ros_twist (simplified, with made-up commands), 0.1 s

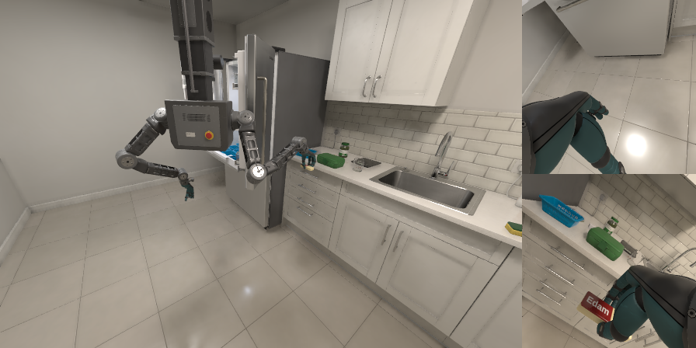R 158 -660 1006, 5 -9 -99, 64 -76 10, 28, tips 14 21 124, 21 63 126, 4 64 125, -12 64 121. L 144 219 689, -35 0 -94, -94 0 35, 96, tips 15 12 123, 21 -106 124, 4 -106 125, -13 -107 122. Base. Camera -1108 -420 1472, 92 6 -40, 8 -100 3

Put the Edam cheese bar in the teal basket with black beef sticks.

right_twist: {linear: {x: 0.000, y: 0.000, z: 0.000}, angular: {x: 0.00, y: 0.00, z: 0.00}}
right_gripper: {position: 0.013}
right_thumb: {thumb_x: 0.000, thumb_y: 0.000, thumb_z: 0.000}
right_index: {index_x: 0.000, index_y: 0.000, index_z: 0.000}
right_middle: {middle_x: 0.000, middle_y: 0.000, middle_z: 0.000}
right_ring: {ring_x: 0.000, ring_y: 0.000, ring_z: 0.000}
left_twist: {linear: {x: 0.000, y: 0.000, z: 0.000}, angular: {x: 0.00, y: 0.00, z: 0.00}}
left_gripper: {position: 0.096}
left_thumb: {thumb_x: 0.000, thumb_y: 0.000, thumb_z: 0.000}
left_index: {index_x: 0.000, index_y: 0.000, index_z: 0.000}
left_middle: {middle_x: 0.000, middle_y: 0.000, middle_z: 0.000}
left_ring: {ring_x: 0.000, ring_y: 0.000, ring_z: 0.000}
cmd_vel: {linear: {x: 0.194, y: 0.184}, angular: {z: -0.46}}
